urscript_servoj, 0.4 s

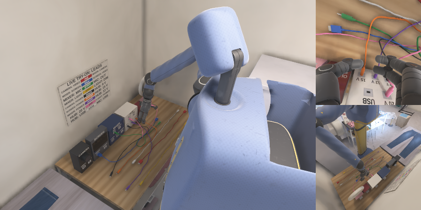R joints 69 85 -109 96 -43 -4 9, 518 -734 66, 12 5 -99, 1 100 5, 26, tips 0 -24 159, 15 26 160, -15 23 160. Torso joints 913. Base. Camera 96 514 1234, 19 -76 -61, -96 -28 4
servoj([1.2116, 1.4822, -1.9014, 1.6699, -0.7554, -0.0753, 0.1601])
rq_move(212)
set_thumb([0.000, -0.024, 0.159])
set_index([0.015, 0.026, 0.160])
set_middle([-0.015, 0.023, 0.160])
set_torso([0.913])
set_base([0.000, 0.000, 0.0000])

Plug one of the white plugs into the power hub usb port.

servoj([1.2021, 1.4962, -1.8823, 1.8228, -0.8145, -0.1514, -0.0354])
rq_move(216)
set_index([0.015, 0.022, 0.160])
set_base([0.000, 0.000, 0.0003])
